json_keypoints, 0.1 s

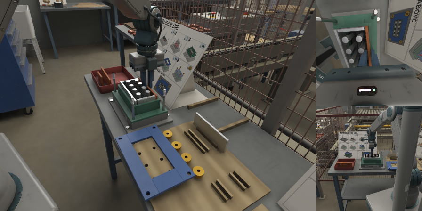R 585 8 95, 0 0 -100, 93 -36 0, 12. Base. Camera 143 -404 427, 64 51 -57, 64 -76 3
{"arm": {"points": [584.5, 8.2, 214.8, 570.1, 13.4, 94.8, 599.5, 2.0, 94.9]}, "base": [0.0, 0.0, 0.000]}

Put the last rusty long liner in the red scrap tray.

{"arm": {"points": [584.8, 8.2, 212.6, 570.4, 13.3, 92.5, 599.8, 2.0, 92.7]}, "base": [0.1, 0.0, 0.000]}
